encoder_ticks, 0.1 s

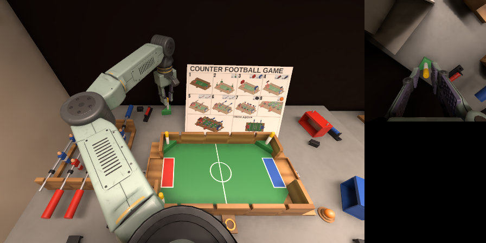R joints -45 98 84 75 84 97 110, 828 72 91, 0 0 -100, -63 78 0, 27. Torso joints 617. Base. Head 0 46. Camera 236 0 548, 69 0 -72, 0 -100 0
1541,3159,3008,2897,3004,3157,3305,27,617,0,0,2048,2048,2572

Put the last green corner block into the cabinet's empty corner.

1541,3159,3008,2897,3004,3157,3305,0,617,0,0,2048,2048,2571
